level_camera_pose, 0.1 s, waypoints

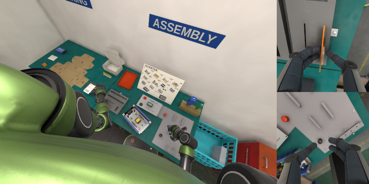R 259 866 104, 0 100 1, 38 0 -93, 30, tips 0 -24 145, 12 23 146, -12 23 147. L -349 965 397, 4 100 7, -51 8 -86, 15, tips 0 16 145, 12 -15 146, -12 -15 147. Base. Camera 1015, 0 87 49, 100 0 0
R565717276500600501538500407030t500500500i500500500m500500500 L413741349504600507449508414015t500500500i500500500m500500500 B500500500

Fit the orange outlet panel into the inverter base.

R565717276500600501538500407031 L413741349504600507448508415006t500495500i500504500m500505500
